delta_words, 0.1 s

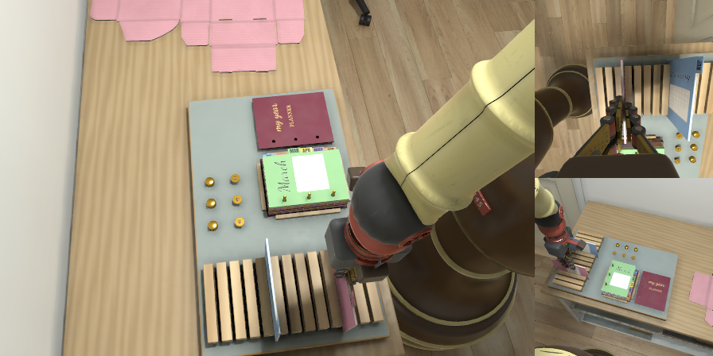R 131 665 155, 1 100 0, -99 1 -12, 3. Base. Camera 1555, 1 91 42, 100 -1 0

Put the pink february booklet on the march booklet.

R up 33 away 1 tipaway 0 close 3 B500500500
